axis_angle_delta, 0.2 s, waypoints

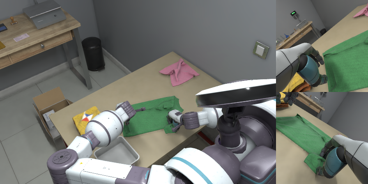R 527 -210 26, 13 -4 -99, 94 -30 14, 39, tips 22 28 153, 30 87 154, 6 88 155. L 715 18 103, 4 -2 -100, -96 27 -5, 40, tips 21 -28 153, 30 -88 154, 6 -88 154. Base. Camera -140 536 1307, 57 -42 -70, -63 -77 -5

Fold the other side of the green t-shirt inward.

right position: 0.0 0.0 -0.5; rotation: 0.36 -0.93 0.02 0.2; gripper: 4.1; thumb: 0.1 -0.2 0.1; index: 0.0 0.0 0.0; middle: 0.0 -0.1 0.0
left position: 0.0 0.0 0.0; rotation: -0.86 -0.50 0.03 0.2; thumb: 0.0 0.0 0.0; index: 0.0 0.0 0.0; middle: 0.0 0.0 0.0
